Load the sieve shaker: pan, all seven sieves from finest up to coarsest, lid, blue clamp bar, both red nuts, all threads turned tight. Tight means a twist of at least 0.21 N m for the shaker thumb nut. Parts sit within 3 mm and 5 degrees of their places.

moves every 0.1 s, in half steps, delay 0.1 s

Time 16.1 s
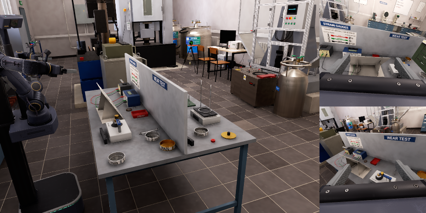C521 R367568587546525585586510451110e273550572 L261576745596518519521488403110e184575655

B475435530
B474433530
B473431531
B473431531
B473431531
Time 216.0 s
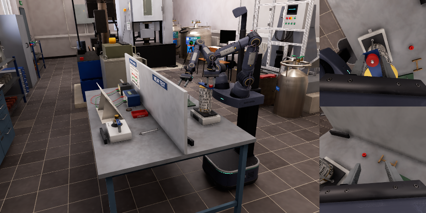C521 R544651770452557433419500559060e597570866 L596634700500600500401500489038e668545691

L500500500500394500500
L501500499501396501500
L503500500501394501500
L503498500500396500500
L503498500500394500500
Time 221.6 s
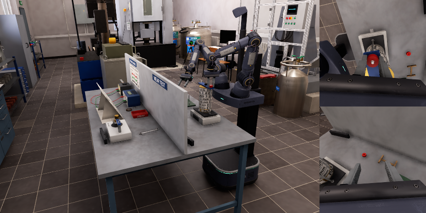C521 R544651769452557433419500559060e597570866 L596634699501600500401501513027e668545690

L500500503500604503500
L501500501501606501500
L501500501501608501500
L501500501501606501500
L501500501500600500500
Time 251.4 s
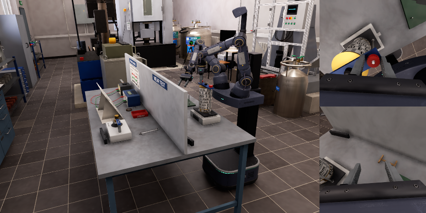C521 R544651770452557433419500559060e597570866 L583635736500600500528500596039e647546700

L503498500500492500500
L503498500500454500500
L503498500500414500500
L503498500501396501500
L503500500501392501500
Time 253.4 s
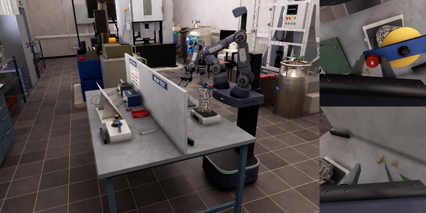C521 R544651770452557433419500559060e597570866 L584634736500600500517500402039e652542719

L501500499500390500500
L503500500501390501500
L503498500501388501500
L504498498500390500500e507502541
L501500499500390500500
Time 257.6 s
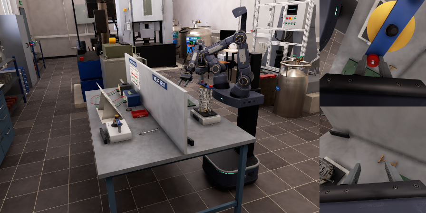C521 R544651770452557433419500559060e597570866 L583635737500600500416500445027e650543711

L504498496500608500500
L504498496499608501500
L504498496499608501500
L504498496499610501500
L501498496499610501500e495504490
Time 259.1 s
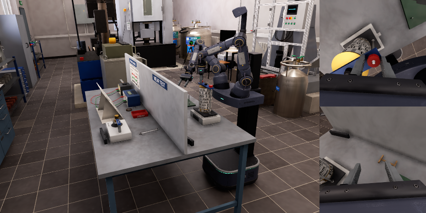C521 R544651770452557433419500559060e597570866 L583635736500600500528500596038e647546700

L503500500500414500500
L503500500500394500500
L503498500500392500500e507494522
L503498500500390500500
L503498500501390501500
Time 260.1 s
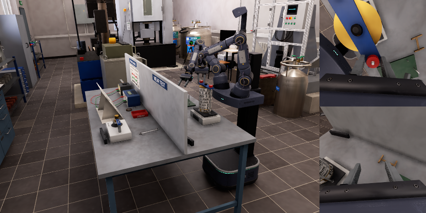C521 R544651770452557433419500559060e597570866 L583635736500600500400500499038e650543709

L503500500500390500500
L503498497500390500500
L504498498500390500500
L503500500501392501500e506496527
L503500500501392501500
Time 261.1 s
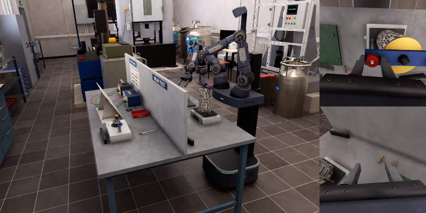C521 R544651770452557433419500559060e597570866 L583635736500600500547500412038e653542722

L503498500500392500500
L501500501501394501500
L503500500501390501500
L504500498500390500500
L504498498500390500500e504508549
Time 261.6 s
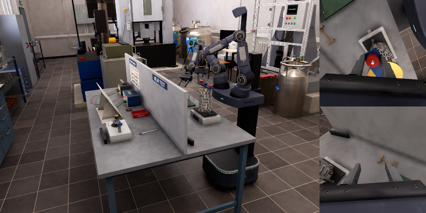C521 R544651770452557433419500559060e597570866 L584635736500600500600500494038e654542732

L501498499500390500500
L501498499500392500500
L503500497500392500500
L504500498500398500500
L503500500500436500500
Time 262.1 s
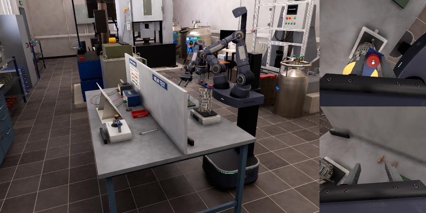C521 R544651770452557433419500559060e597570866 L583635736500600500557500582038e655545746

hold
hold
L503498497500500500462
hold
hold
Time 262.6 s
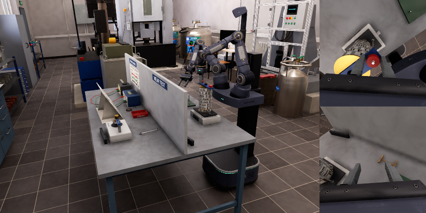C521 R544651770452557433419500559060e597570866 L583635736500600500541500591038e655546748

hold
hold
hold
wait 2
L503500497500544500500
L503500497500588500500
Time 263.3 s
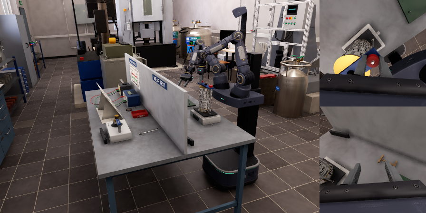C521 R544651770452557433419500559060e597570866 L583635736500600500544500590028e655545746

L503500497501606501500
L503500497501602501500
L503500497500606500500
L503500497499604501500
L503500497500606500500e496496462
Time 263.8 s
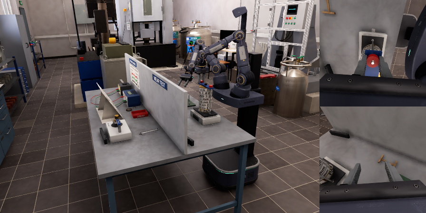C521 R544651770452557433419500559060e597570866 L583635736500600500599500515028e654542732

L503500497500606500500
L503500497500608500500
L503500497500606500500
L503500497500606500500
L503500497500604500500
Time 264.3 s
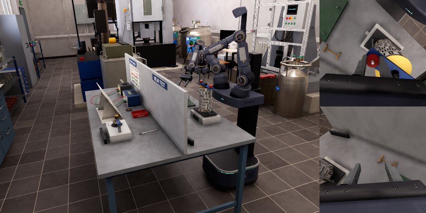C521 R543651770452557433419500559060e597570866 L583635736500600500567500426028e653542722

L503500497500608500500
L503500497500606500500e497500479
L503500497500604500500
L503500497500606500500
L503500497501606501500
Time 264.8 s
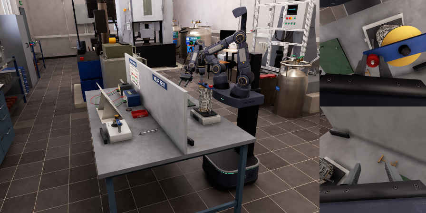C521 R544651770452557433419500559060e597570866 L583635736500600500476500403028e651542716

L503500497500610503500
L503500497499608501500
L503500497499606501500
L503500497499606501500
L503500497499606501500e496502486
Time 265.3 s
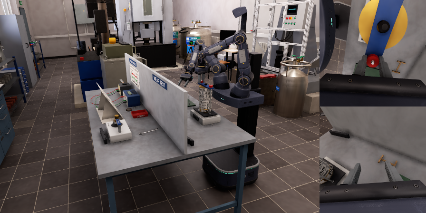C521 R544651770452557433419500559060e597571866 L583635737500600500406500467028e650543709

L503500497499608501500
L501500499499608501500
L504500498500608500500
L504500498500610500500
L506500500500608500500
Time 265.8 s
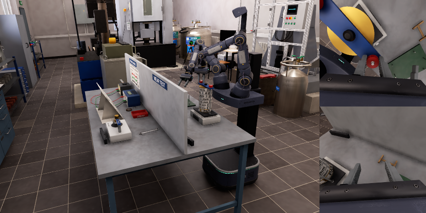C521 R543651770452557433419500559060e597570866 L583635736500600500420500560028e648545705

L506500500499602501500
L506500500500566500500
L507500498500526500500
hold
hold
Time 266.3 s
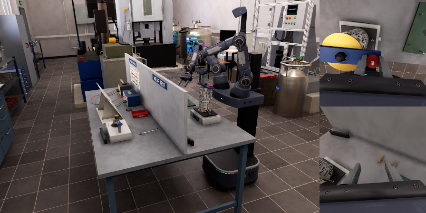C521 R544651770452557433419500559060e597570866 L583635736499600500465500594028e647545702

L504500498500528500500
L504500498500548500500e499500499
L504500498500536500500
hold
hold
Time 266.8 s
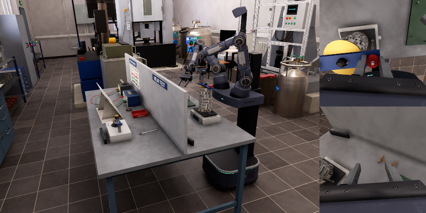C521 R544651770452557433419500559060e597570866 L583635736499600500487500599029e647545702

L504500498500502500511
hold
hold
hold
L503496497500494500506
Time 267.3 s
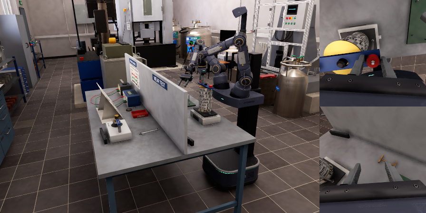C521 R544651770452557433419500559060e597570866 L584635736500600500488500599040e647545702

L503484497500458500500
L501472499500422500500
L504468498500406500500
L504468496500400500500
L505470491501400501500
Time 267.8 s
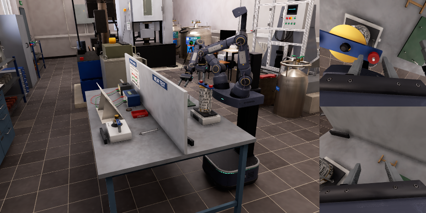C521 R544651770452557433419500559060e597570866 L584629736500600500429500570046e651544704

L506476487501402501500
L508480483501402499500
L510482480501400499500
L511486475500402500500
L513488474500402500500
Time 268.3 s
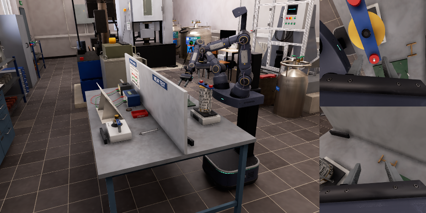C521 R544651770452557433419500559060e597570866 L585624731500600500401500485046e656543704

L511490475500402500500e519496506
L511492475500402500500
L513496474500402500500
L513496471500400500500
L513496471500400500500
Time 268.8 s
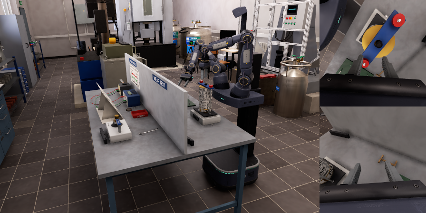C521 R544651770452557433419500559060e597570866 L588622724500600500453500412046e661542704

L511498472501402499500
L511498472501402499500
L511498472500402500500
L513500474500402500500
L513500474500402500500
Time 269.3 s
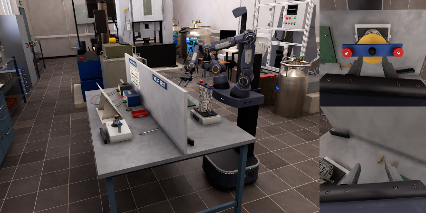C521 R544651770452557433419500559060e597570866 L590622717500600500541500409046e665542703

L511500472500400500500
L511500472500402500500
L511502472500402500500e513498504
L513502474500402500500
L513502474500400500500
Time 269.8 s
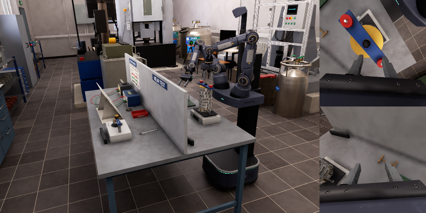C521 R544651770452557433419500559060e597570866 L593622709500600500598500478046e668542703

L513504471500400500500
L511506472500402500500
L511506475500402500500
L510508477500402500500
L510512480500402500500
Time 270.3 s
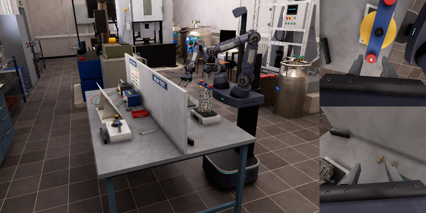C521 R544651770452557433419500559060e597570866 L595624702500600501576500565046e670542701

L509514481500400500500
L508514485500408500500
L505510491499442501500
L503502497499478501500
hold
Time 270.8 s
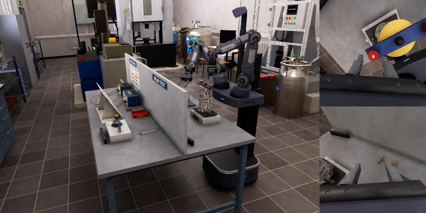C521 R544651770452557433419500559060e597570866 L596627699500600500523500597046e671542702

hold
L503514503
L502528504
L501532501e480496520
L501528501e481496518
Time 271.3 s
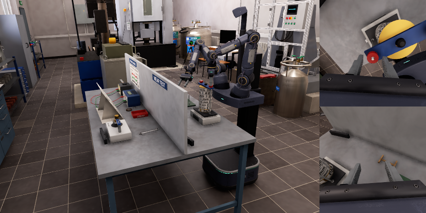C521 R544651770452557433419500559060e597570866 L596632700500600500523500597046e668541704

L501518501e489500509
L503506500
hold
L503498500500500500460
L503498500500500500460
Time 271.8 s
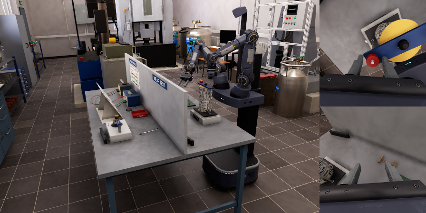C521 R544651770452557433419500559060e597570866 L596634700500600500523500597046e667541705

L503498500500500500460
hold
hold
L503500500500500500468
hold
hold
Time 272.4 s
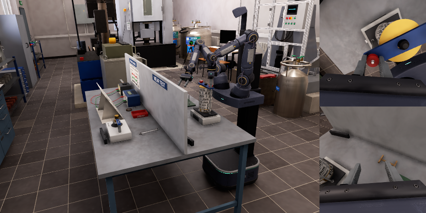C521 R544651770452557433419500559060e597570866 L596634700500600500523500597029e667541705

hold
hold
hold
hold
hold
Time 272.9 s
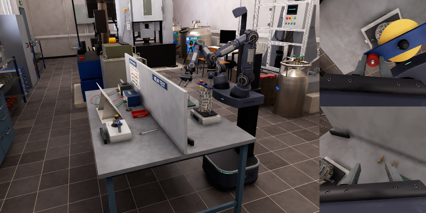C521 R544651770452557433419500559060e597570866 L596634700500600500522500597029e667541705

L501500501500544500500
L501500501500588500500
L501500501500604500500
L501500501500604500500
L501500501500604500500
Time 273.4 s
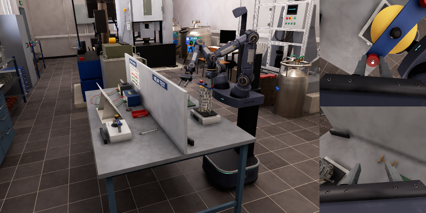C521 R544651769452557433419500559060e597570866 L596634700500600500574500567029e667542702

L501500501500608500500
L501500501500608500500
L501500501500608500500
L501500501500606500500
L501500501500606500500
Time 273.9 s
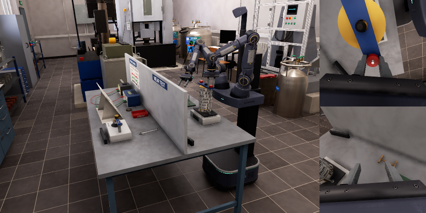C521 R544651769452557433419500559060e597570866 L596634700500600500597500475029e667542700

L501500501499608501500
L501500501499608501500
L501500501500606500500
L501500501500608500500
L501500501500606500500
